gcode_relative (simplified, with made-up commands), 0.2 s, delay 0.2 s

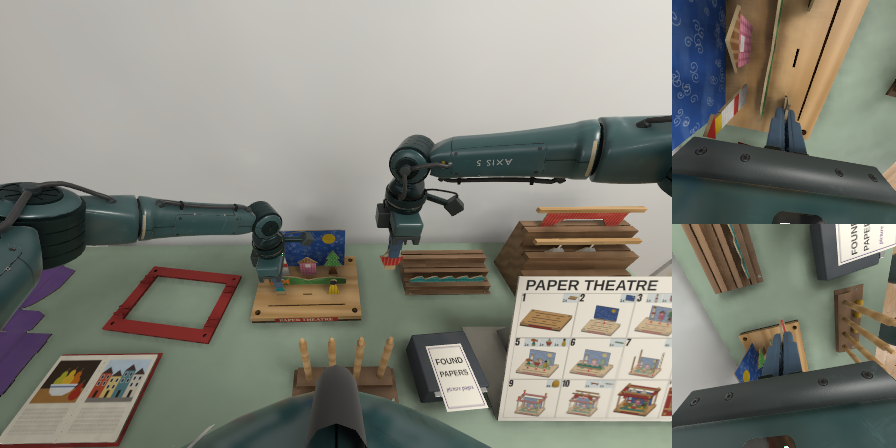R 480 -120 229, 0 0 -100, -100 -1 0, 2. L 508 147 81, 0 0 -100, -100 -3 0, 2. Base. Head 0 41. Camera 113 0 626, 75 0 -66, 0 -100 0

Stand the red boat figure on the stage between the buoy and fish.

T1 G91 G1 X0.0 Y0.0 Z0.0 A0.0 B0.0 C0.0 S0.1
T2 G91 G1 X-0.4 Y0.0 Z-0.1 A0.0 B0.0 C0.0 S0.3
